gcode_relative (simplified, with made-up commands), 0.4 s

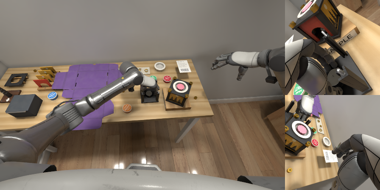R 584 -375 1045, 25 -6 -97, 56 82 9, 104, tips 9 -10 133, 25 112 135, 7 113 135, -11 113 131. L 597 -14 832, 6 1 -100, -14 99 0, 45, tips 14 -20 134, 26 -81 136, 7 -81 135, -11 -44 71. Base. Head 3 56. Camera 126 1 1511, 56 3 -83, 5 -100 0

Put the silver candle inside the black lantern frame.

T2 G91 G1 X-8.2 Y22.2 Z38.5 A0.0 B0.0 C0.0 S37.3
T2 M100 (thumb) 0.0 -2.6 -0.1
T2 M100 (index) -0.5 2.1 -0.5
T2 M100 (middle) 0.0 2.7 -0.5
T2 M100 (ring) 1.0 -0.2 0.2
